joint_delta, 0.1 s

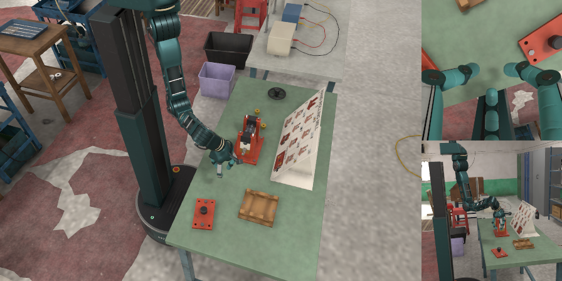R joints 47 6 106 42 -101 108, 375 -197 154, 2 -1 -100, -80 -60 -1, 39, tips 0 -28 153, 24 14 152, -24 14 152. Torso joints 823. Base. Camera 607 -955 1233, -23 62 -75, 95 32 -2

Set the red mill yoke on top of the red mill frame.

R563550391498492402503t500499500i501501500m499500500 B500500500
